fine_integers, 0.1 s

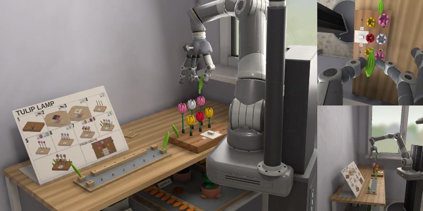R 386 -377 1060, -13 23 -96, 93 -31 -20, 17, tips 0 -20 175, 30 95 176, 0 20 178, -30 95 176. Base. Camera -342 1381 1608, 45 -83 -33, -89 -46 -6
38588,-37665,105975,-23476,-16630,-330,1706,0,-2028,17532,3034,9531,17583,0,2009,17760,-3034,9471,17601,0,0,0

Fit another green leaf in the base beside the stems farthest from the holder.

36753,-41554,103759,-23549,-16640,-66,237,0,-1356,17329,3034,9489,17602,0,813,17354,-3034,9431,17619,-8,0,3
